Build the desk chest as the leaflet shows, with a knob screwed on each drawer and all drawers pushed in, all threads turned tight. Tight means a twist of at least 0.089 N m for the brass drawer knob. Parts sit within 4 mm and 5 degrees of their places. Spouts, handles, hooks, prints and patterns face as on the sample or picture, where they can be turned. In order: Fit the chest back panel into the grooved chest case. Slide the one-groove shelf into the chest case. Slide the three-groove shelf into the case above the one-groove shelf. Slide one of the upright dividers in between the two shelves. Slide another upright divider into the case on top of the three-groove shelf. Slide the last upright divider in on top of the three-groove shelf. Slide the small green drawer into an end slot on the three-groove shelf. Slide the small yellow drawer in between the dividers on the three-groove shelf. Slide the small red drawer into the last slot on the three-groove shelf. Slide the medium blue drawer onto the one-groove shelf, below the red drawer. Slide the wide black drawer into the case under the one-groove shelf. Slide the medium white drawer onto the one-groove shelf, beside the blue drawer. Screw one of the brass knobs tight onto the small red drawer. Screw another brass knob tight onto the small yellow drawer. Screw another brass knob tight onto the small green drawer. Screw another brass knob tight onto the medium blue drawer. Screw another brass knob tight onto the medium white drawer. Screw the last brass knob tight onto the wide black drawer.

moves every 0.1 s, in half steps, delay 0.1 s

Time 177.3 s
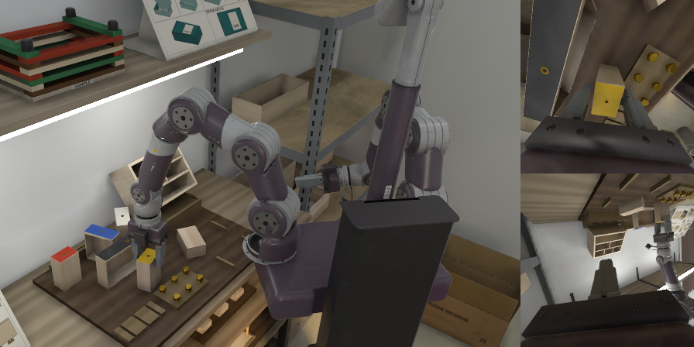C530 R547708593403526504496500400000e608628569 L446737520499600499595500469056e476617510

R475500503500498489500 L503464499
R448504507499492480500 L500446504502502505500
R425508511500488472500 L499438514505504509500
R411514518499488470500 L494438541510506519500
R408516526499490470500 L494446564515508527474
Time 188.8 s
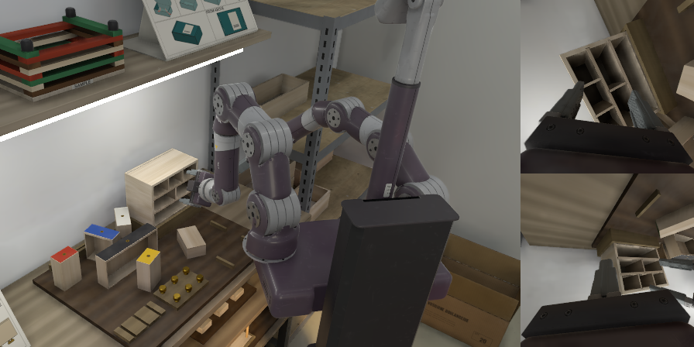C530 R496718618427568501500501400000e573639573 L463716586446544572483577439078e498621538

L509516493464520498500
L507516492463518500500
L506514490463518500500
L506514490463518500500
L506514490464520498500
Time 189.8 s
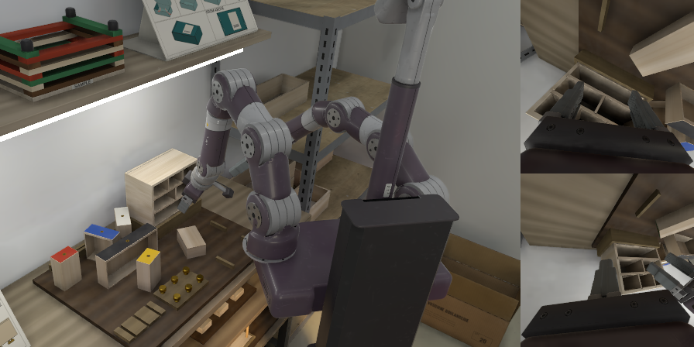C530 R496718618427568501500501400000e573639573 L465726582470584545456529415078e497612534

L505514487465520490500
L505514487468522489500
L506516485470524490500
L506516485472526489500
L505518483474530490500
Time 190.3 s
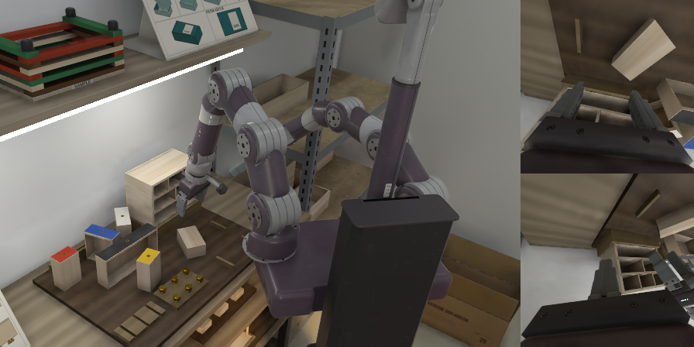C530 R496718618427568501500501400000e573639573 L466730579485596522441509420078e495613538

L503520482476532490500
L501520481478532491500
L503520482478530491500
L503520482477530488500
L500518483475528486500
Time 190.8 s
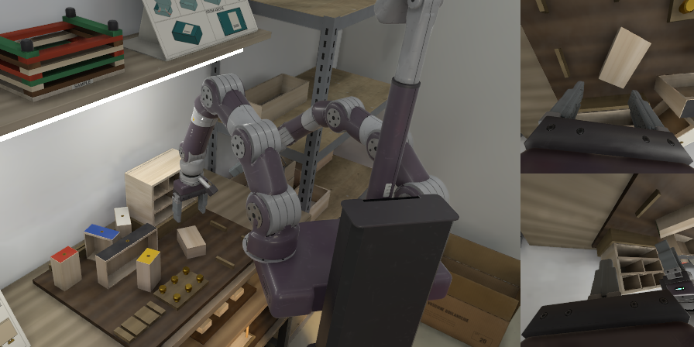C530 R496718618427568501500501400000e573639573 L467736575498600502421500438078e491619542

L499518480477526487500
L500514485483520489500
L503508488488512493500
hold
L503498497498502499500
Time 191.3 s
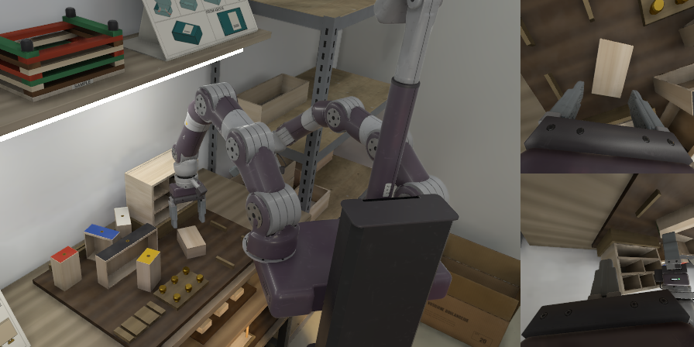C530 R496718618427568501500501400000e573639573 L467740571507599484410499456078e487626547

hold
hold
L500508500
L500520500503500499500
L501528498
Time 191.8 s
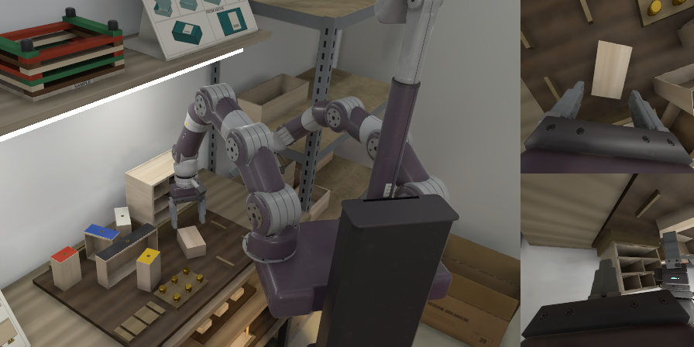C530 R496718618427568501500501400000e573639573 L467741571507598483410500456078e486627547

L501530498501498498500
L501530498
L503528499
L503524499
L503518499
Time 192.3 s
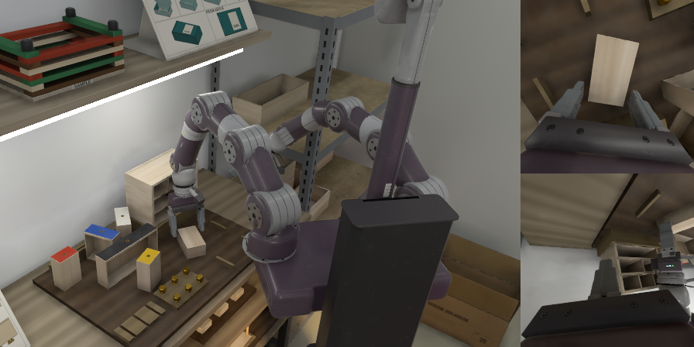C530 R496718618427568501500501400000e573639573 L466749571509598484410501456078e484634549

L503510499
L501502498
hold
L503498499502500501460
L503498499502500501460
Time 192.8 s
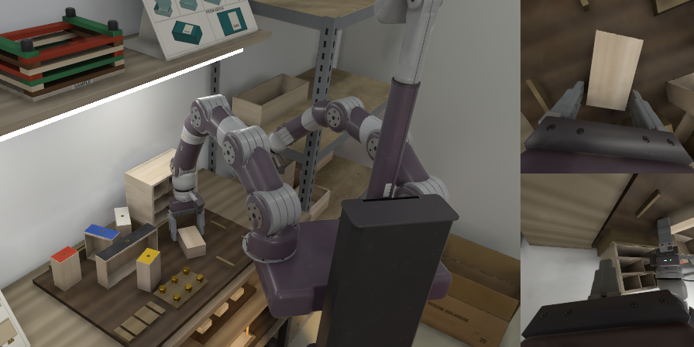C530 R496718618427568501500501400000e573639573 L466752571509598484410501456078e483636550

L503498499500500500460
L503498497500500500490
L503498499500500500490
L503498499500500500490
hold
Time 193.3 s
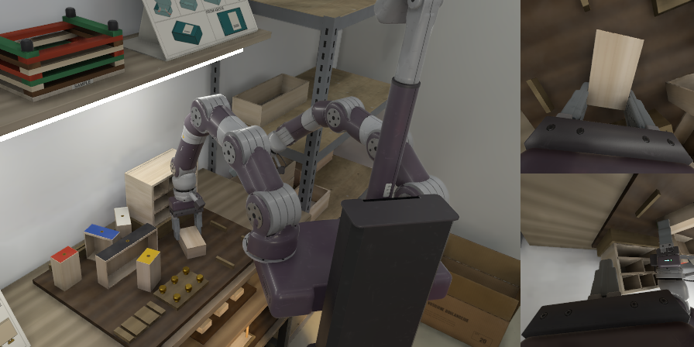C530 R496718618427568501500501400000e573639573 L466752571509598484410501456059e484636550

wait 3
L501484498
L503466499502500501500
L507450505507498505500
L514442512512496509500
L518442520519490512500
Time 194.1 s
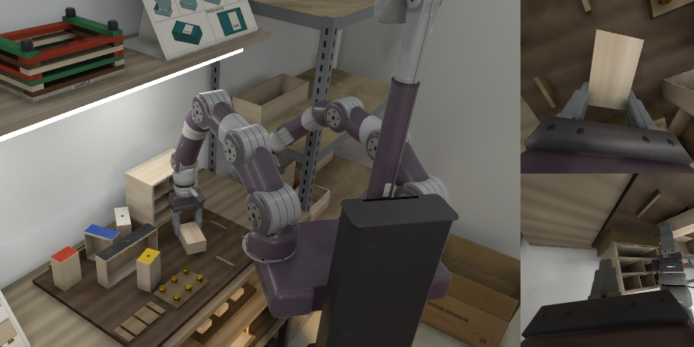C530 R496718618427568501500501400000e573639573 L467747572507599487411501455059e485631548

L521448523526488515500
L517462522529488518500
L512472518532490517500
L509478514534490518500
L506480511534490518500
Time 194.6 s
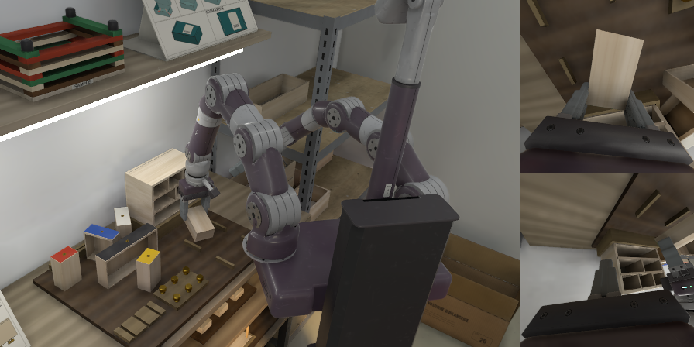C530 R496718618427568501500501400000e573639573 L470735577494599509415500447059e494617541

L507480509532490517500
L506480511533492515500
L506482511533490513500
L507482509535490514500
L506484507532490517500
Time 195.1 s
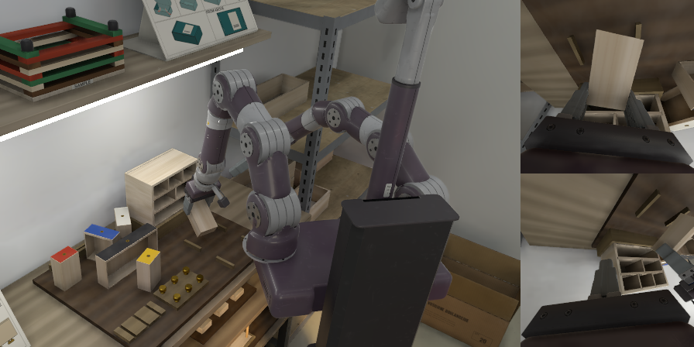C530 R496718618427568501500501400000e573639573 L471731580478590537420504440059e498613537

L505486504528490522500
L502488501524488525500
L501490498523486529500
L499492497520486530500
L500492496520486530500
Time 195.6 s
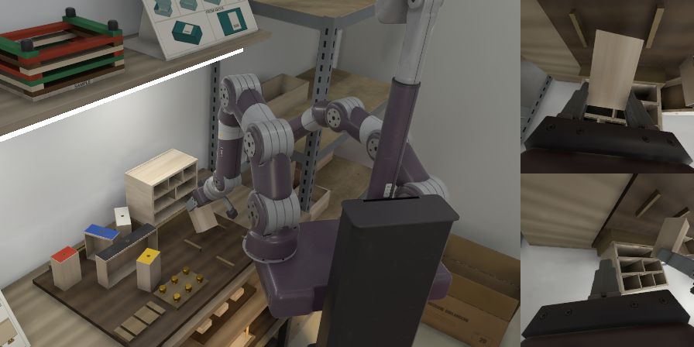C530 R496718618427568501500501400000e573639573 L471727581457572553426505433059e503617539

L500496496521486528500
L500498494523486529500
L503502493524484527500
L504506491524484527500
Re499504502 L503510486524484527500e533582552
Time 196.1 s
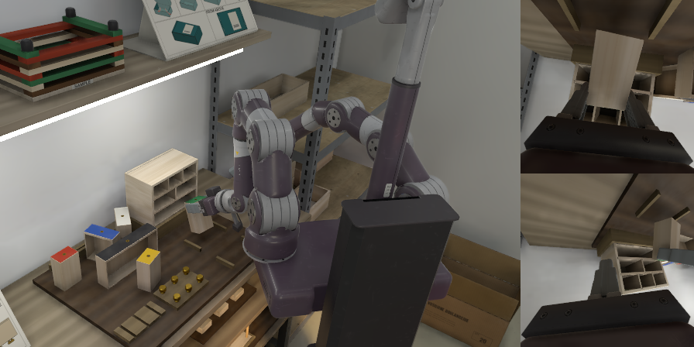C530 R496718618427568501500501400000e573639573 L471727580434548558435501424059e510630548

L504514484521484523500
L505514487515486517500
L506512490509490510500
L505504493504494506500
hold
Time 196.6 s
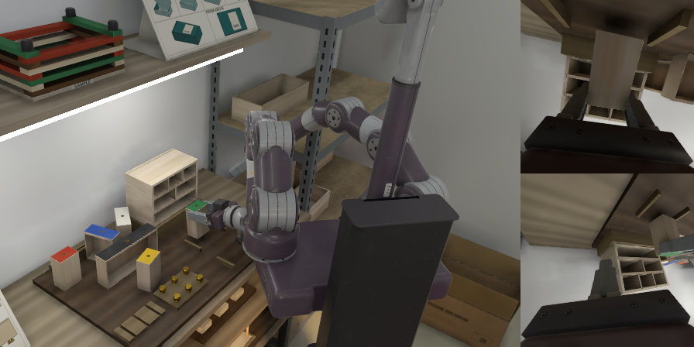C530 R496718618427568501500501400000e573639573 L472731577420526554444502417059e517647557

L501498498
hold
L501500498
L503506499501500503500
L503512497502500505500
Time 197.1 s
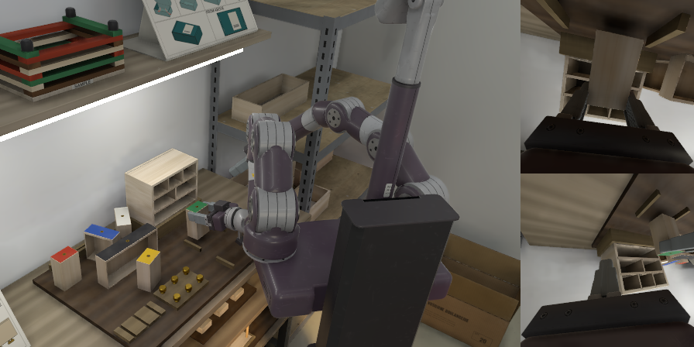C530 R496718618427568501500501400000e573639573 L472731576419525553445502416059e518648557

L504516495501500507500
L504516495
L501508496501500503500
L501502498499500502521
L501498498500500500500
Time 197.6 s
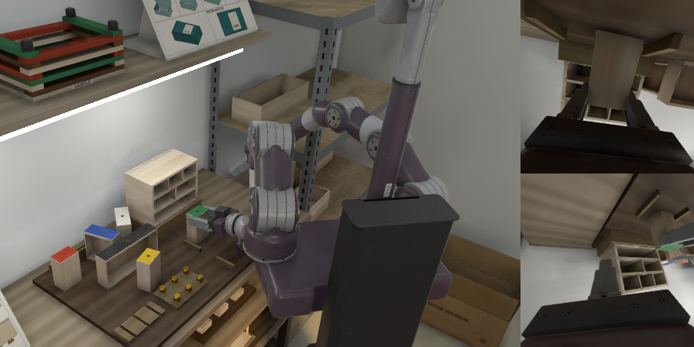C530 R496718618427568501500501400000e573639573 L472735576418521553445500416059e519655558

hold
L503498499
L503496499
L503482499
L503464497
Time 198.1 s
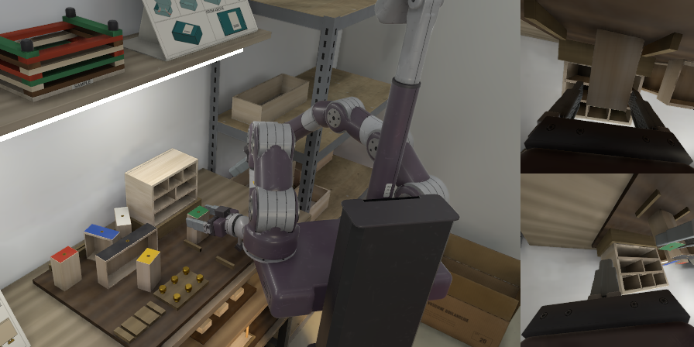C530 R496718618427568501500501400000e573639573 L472735576418522553445500416080e519655558

L503450497496502500500
L503444499489506500500
L499452504479512498500
L496466509471518497500
L496476509467522496500
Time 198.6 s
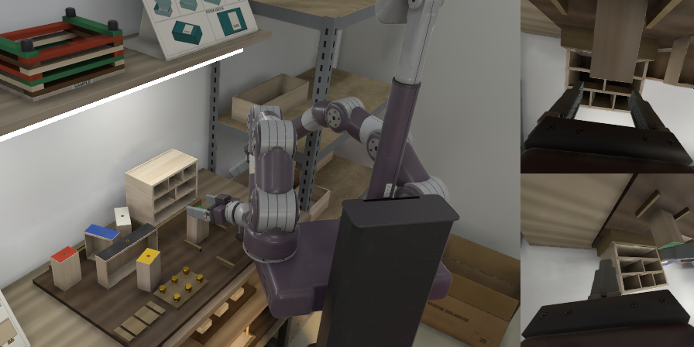C530 R496718618427568501500501400000e573639573 L473724576421527555442494419080e518640554

L497482507469526496500
L500486504471528497500
L503490503472528495500
L506496500471526493500
L507500499470524490500
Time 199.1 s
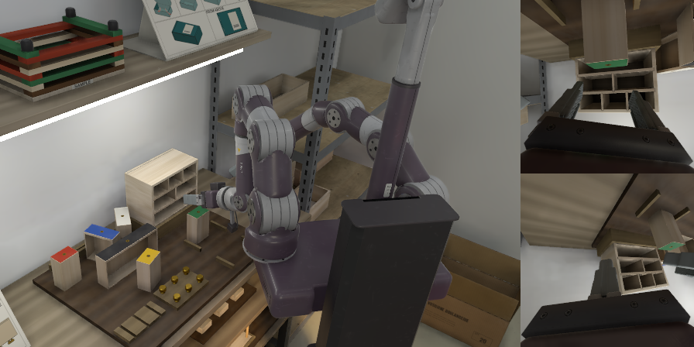C530 R496718618427568501500501400000e573639573 L472720578436546561425476439080e508624546

L508502497468522487500
L509504495469520485500
L510504496469522485500
L510506496472524484500
L509506495472524484500
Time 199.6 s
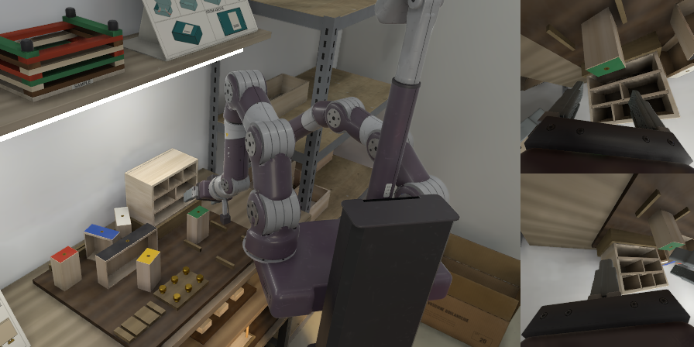C530 R496718618427568501500501400000e573639573 L473721578454569557412471463080e504612537

L507508492471524486500
L508508490470526490500
L508508490469526496500
L506506491470526499500
L505506493471526497473
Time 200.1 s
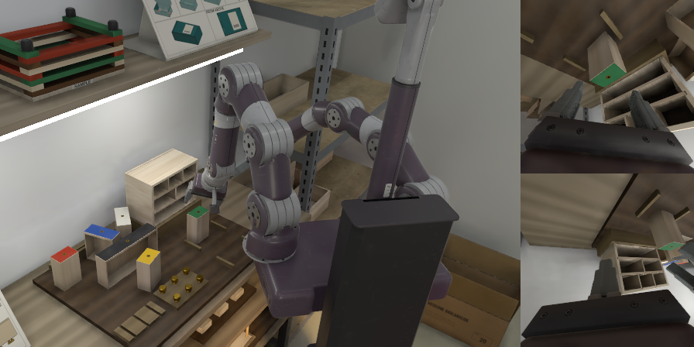C530 R496718618427568501500501400000e573639573 L475723577473586544404474492080e501607533

L502506494471526497500
L503508493471528497500
L504506495472528495500e497510507
L501504496473530493500
L499502497473530491500
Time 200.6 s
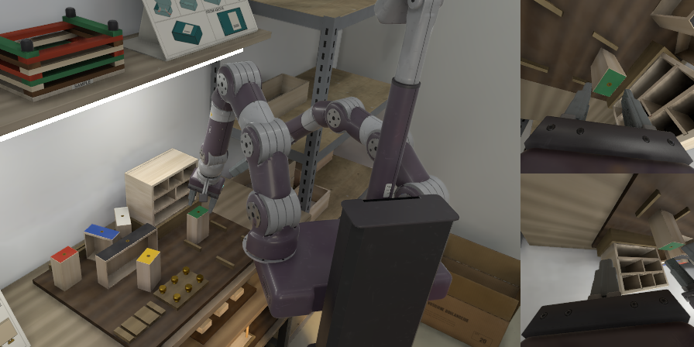C530 R496718618427568501500501400000e573639573 L475726576485596525405479522053e500608534

L497500497475530492500
L496500499478530491500
L496498500480528490500
L496498500484522491500
L497498501490514494500
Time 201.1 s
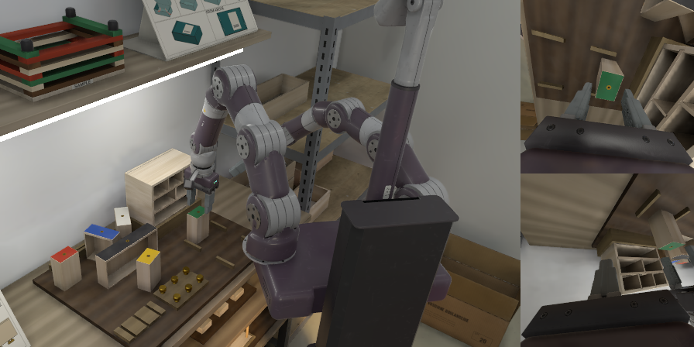C530 R496718618427568501500501400000e573640572 L474727576497600506413494550053e497611538

L500498500495508496500
hold
hold
L501508498502498501500
L501522498501496503500
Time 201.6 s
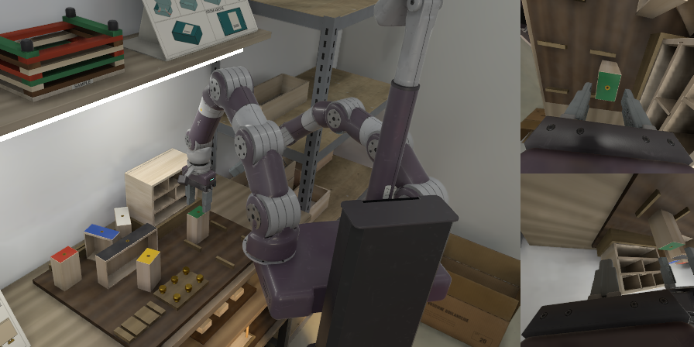C530 R496718618427568501500501400000e573640572 L474727576501600501417500556053e496612539

L501532498
L503534499
L503530499
L503524499
L503514499
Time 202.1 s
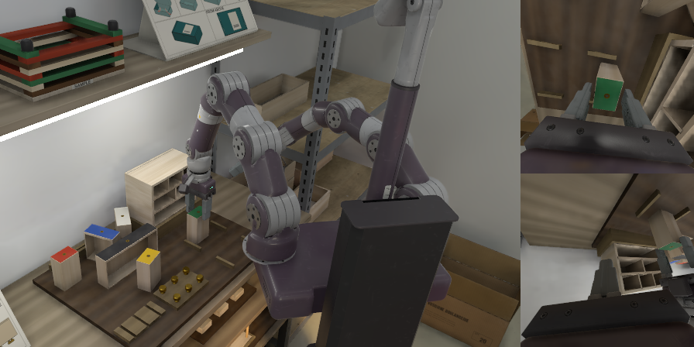C530 R496718618427568501500501400000e573640572 L473734576500600502416499555053e494617543

hold
hold
L503496499500500500460
L501498498500500500460
L501498498500500500460
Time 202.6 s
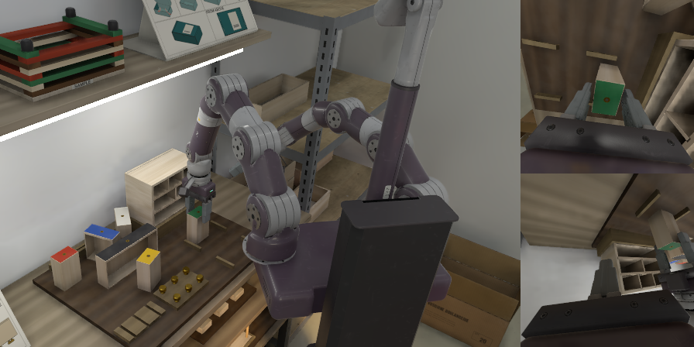C530 R496718618427568501500501400000e573640572 L473736576500600502416499555051e493619544

L503498499500500500490
L503498499500500500490
L503498499500500500490
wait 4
R487492499500498504500 L503482499
R470486501501494509500 L503468499504500501500
R452476502500492515500 L506464500512500509500
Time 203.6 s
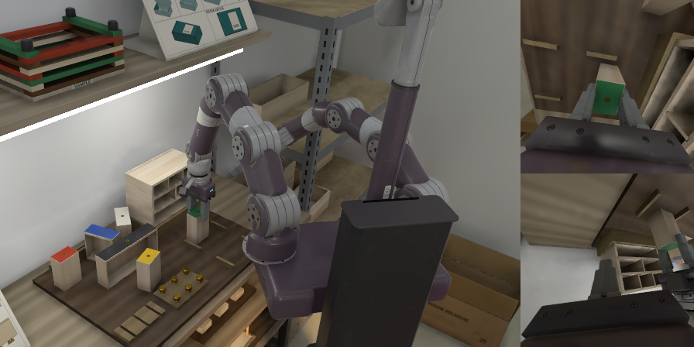C530 R495718618426568500500501400000e573640572 L473735576500600502416499555040e493618543

R441466507500490522500 L509470504520502515500
R441456513498490525500 L515474506527504517500
R447450520497490529500 L517478507531504519500
R456442523494490530500 L516480504533502520500
R465436523494490530500 L517482505534502518500
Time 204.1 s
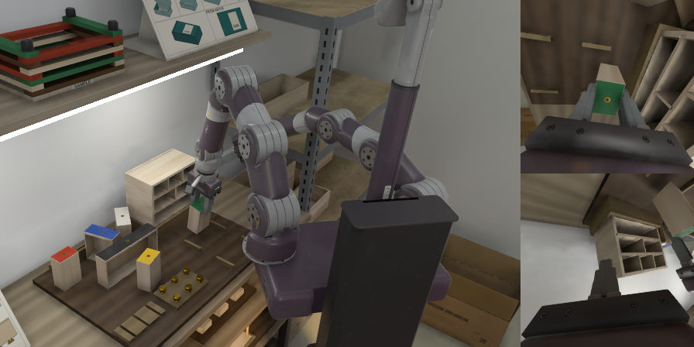C530 R481709621416554493509501400000e570651575 L475728577488597520419479554040e500610537

R465440506499492523500 L520482504534504518500
R464452483502494516500 L520484504531504519500
R457468461503492510500 L515484500527502524500
R455488450500490504500 L513486499523502529500
R462500455500490500500 L511488500521502534500
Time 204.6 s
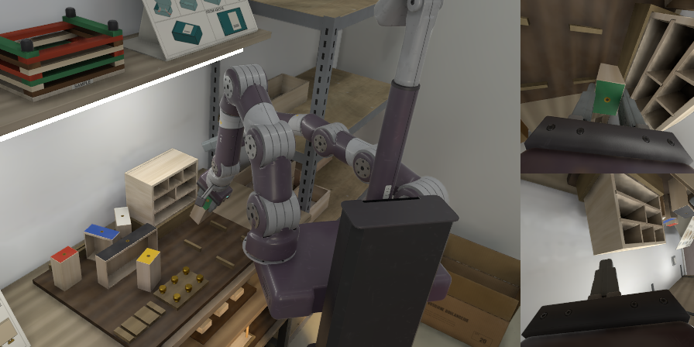C530 R470697620409539485517501401000e567662577 L479724578472584546426450546040e505608533

R475502466500492500500 L509490499518500535500
R491502479500496500500 L509490499516500535500
Re500538496 L510488502516500535500
L512488503518498535500
L510488506521498534500
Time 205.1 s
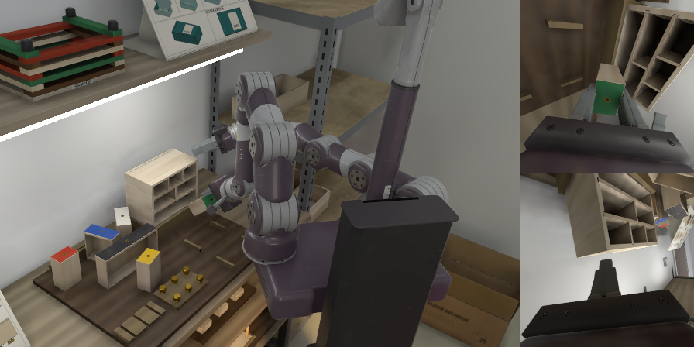C530 R464697613410539480522501402000e563672574 L481722578450564558446424537040e512615540

L510488508521498534500
L507488509521496534500
L507486514521494534500
L508484518520492532500
L506484524520488532500
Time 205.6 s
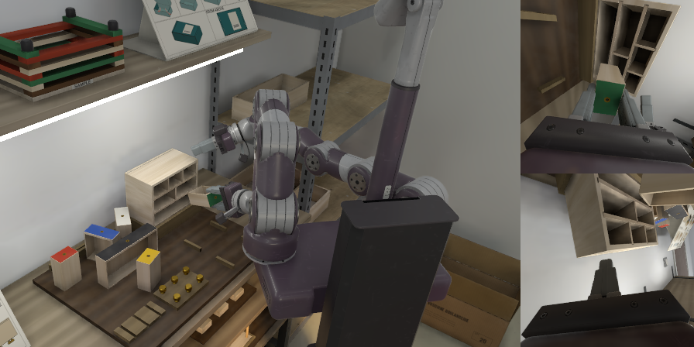C530 R464698613410539480522501402000e563675574 L483719580433535565471406520040e522630550

L503482529518486531500
L502480533517482528500
L502480533516482524500
L502484527512484518500
L502488516506490511500
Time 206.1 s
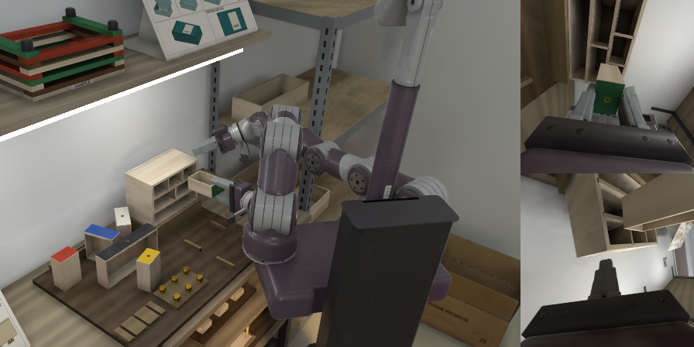C530 R464697613410539480522501402000e563675574 L483715588419506558495400503040e532642557

L501492507504496506500
hold
hold
R502508494e499488504 L495498502499500502500
R502518494e497482501 L491496507
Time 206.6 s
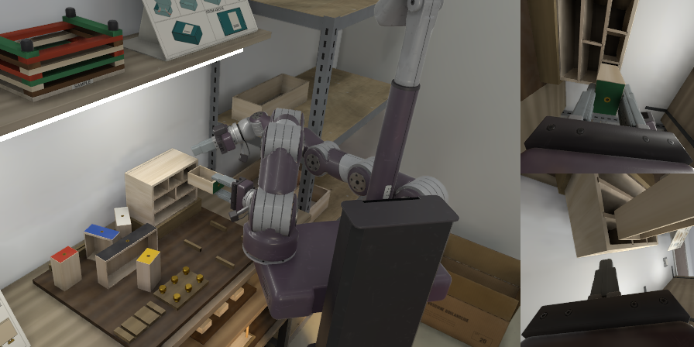C530 R464697613410539480522501402000e563675574 L483713590416499554500400500040e533644558

R502518494e499496502 L488496508501502503500
R504516495e500514500 L489496506
hold
R504506495498500499500 L500496500
hold
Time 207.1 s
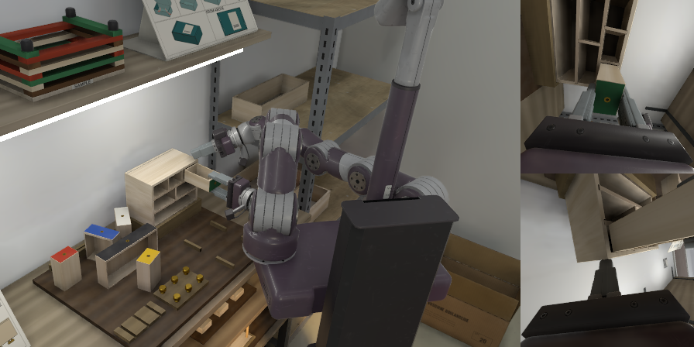C530 R464701613410539480522502402000e563674574 L481713592417498555502400499040e530645559

hold
L499500502
L497500501499500497500
R503508497e503494499 L495498502
R503510497e500488500 L494496504
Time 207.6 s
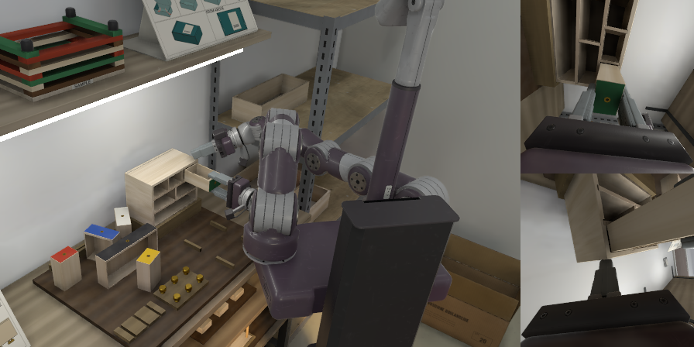C530 R464701613410538480522501402000e563674574 L480713593417499555501400500040e529645559

Re500490500 L494498504
L494498504
hold
L498498499
R504512495 L501498498
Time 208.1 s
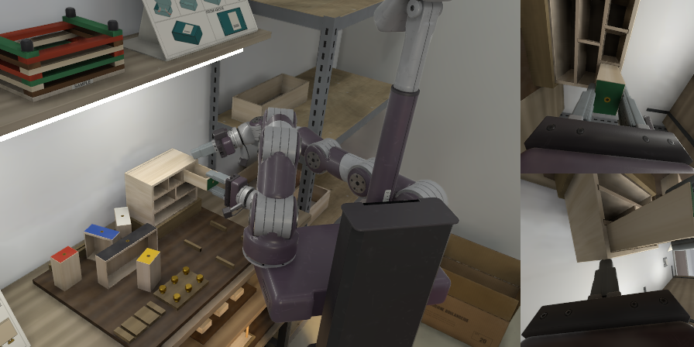C530 R464701613410538480522501402000e563673574 L479713594417499555501400500040e528644558

hold
L500498500
L489498506
L478498513
L466500521
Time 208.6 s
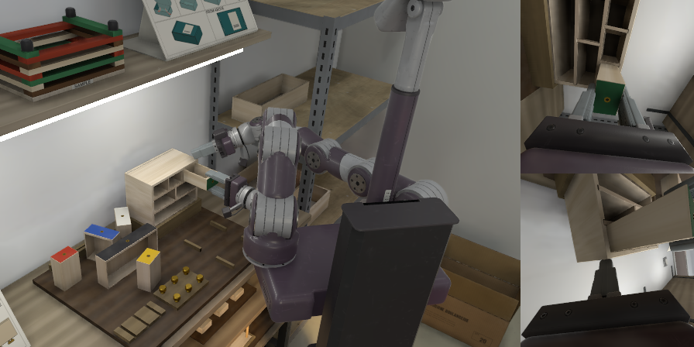C530 R464701613410538480522501402000e563673574 L478713594417499555501400500040e527644558

L457500526
L455498527
L457496526
L468498520
L482498512499500502511
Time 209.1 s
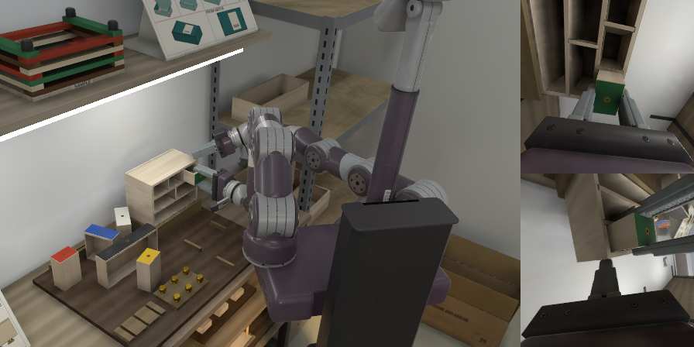C530 R464701613410538480522501402000e563673574 L467713601416499555501400500040e517645559

L493498506
L499498502500500500500
hold
L503498497
L512498492
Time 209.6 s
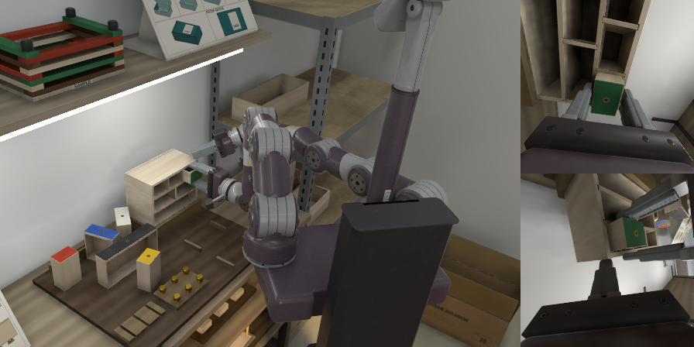C530 R464701613410538480522501402000e563673574 L465713603416499555501400500051e515645559

L521498485
L526498483
L526498484
L517500490
hold
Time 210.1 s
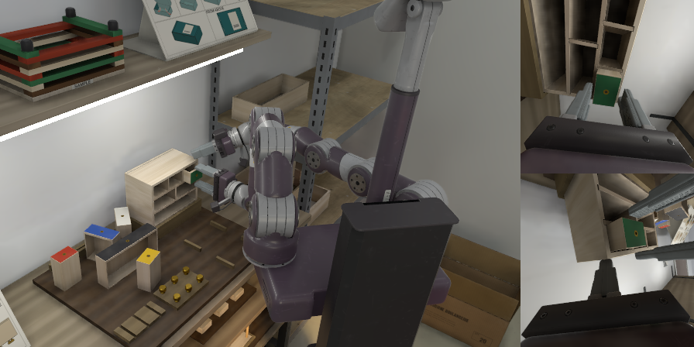C530 R464701613410538480522501402000e563673574 L470713599417499555501400500051e519644559

hold
L500498500500500500469
hold
hold
hold
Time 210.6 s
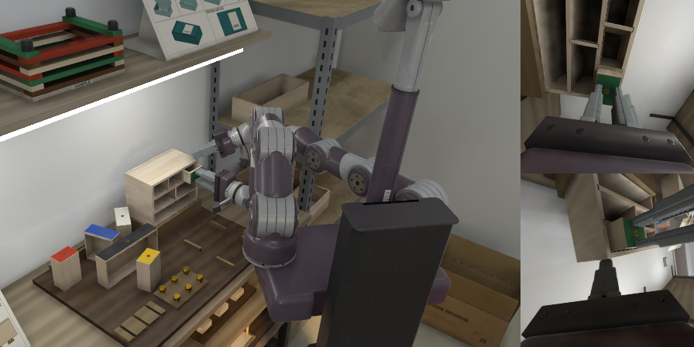C530 R464701613410538480522501402000e563673574 L470713599416499555501400500020e520644559

L500500500
L495500502
L489498506
L483498510
L477498514
L474498516
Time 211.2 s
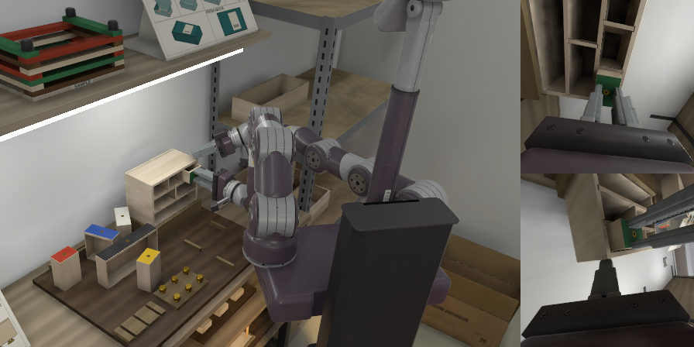C530 R464701613410538480522501402000e563673574 L468713600416499555501400500020e518645559

L480498511
L501500496
L517500479497500497533
L509502456491502486500
L489504437482502475500
